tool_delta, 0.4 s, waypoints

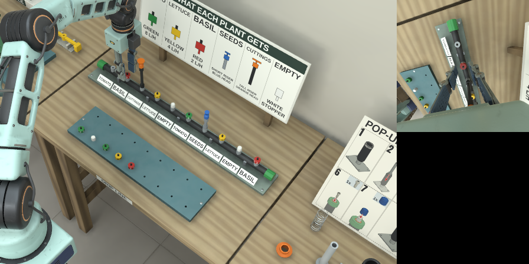R -155 1204 1094, 0 100 -1, 61 0 79, 34. Base. Camera 1290, 5 81 58, 100 -6 0

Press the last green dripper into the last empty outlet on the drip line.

R496432484500500500500 B500500500
